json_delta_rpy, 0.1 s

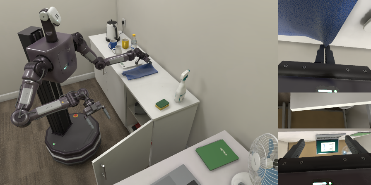R 508 -290 876, 71 -41 -57, 50 87 0, 110. L 584 659 780, 49 52 -70, -73 68 0, 4. Camera 952 -1010 1802, -21 74 -64, 96 29 2

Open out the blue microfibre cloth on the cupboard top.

{"left": {"position": {"x": 5.8, "y": -5.9, "z": 8.1}, "rotation": {"roll": 0.0, "pitch": 0.1, "yaw": -0.5}, "grip": 0.02}}
